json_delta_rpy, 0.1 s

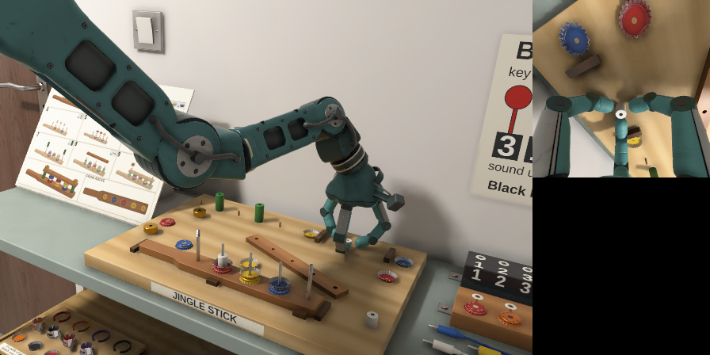R 594 -227 31, 0 0 -100, -57 82 0, 25, tips 0 -21 136, 18 10 136, -18 10 136. Base. Camera -133 -460 414, 82 46 -33, 50 -86 5

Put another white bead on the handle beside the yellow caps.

{"arm": {"grip": 0.15, "thumb": {"thumb_x": 0.0, "thumb_y": 3.2, "thumb_z": 0.8}, "index": {"index_x": -2.4, "index_y": -1.4, "index_z": 0.3}, "middle": {"middle_x": 2.3, "middle_y": -0.7, "middle_z": 0.1}}}
